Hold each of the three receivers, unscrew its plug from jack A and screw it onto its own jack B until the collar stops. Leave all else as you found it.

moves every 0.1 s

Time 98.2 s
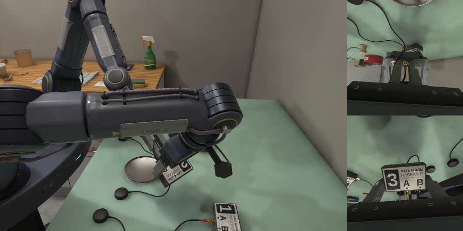C528 R496592362465586538427500431084e441539323 L493586365555560442578489562015e430499449

L499500500526529471500
L498500500529532468500
L499500501530532468500
L499500501530532468500
L499500501529532468500
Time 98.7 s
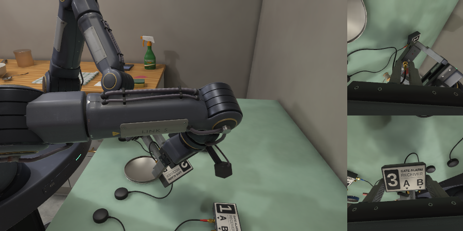C528 R496592362465586538427500431084e441539323 L493587365556560442572431497015e426498444

L499500501529532469500
L499499501530532468500
L499499501530532468500
L499500501529532468500
L500500501529532469500
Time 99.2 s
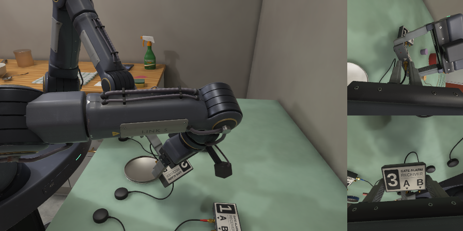C528 R496592362465586538427500431084e441539323 L493587365556559442504428430015e422497440

L500499501530532468500e493499489
L499498500529531469500
L499499500529532469500
L500500501529532468500
L500499501529532468500
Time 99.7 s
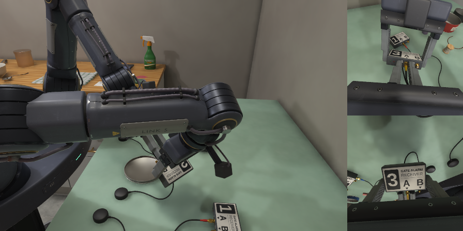C528 R496592362465586538427500431084e441539323 L494587365555559442431493428015e418497435

L498499500529532469500e488501485
L499499500530532468500
L499500500530531468500
L499499501529532468500
L499499501529532468500
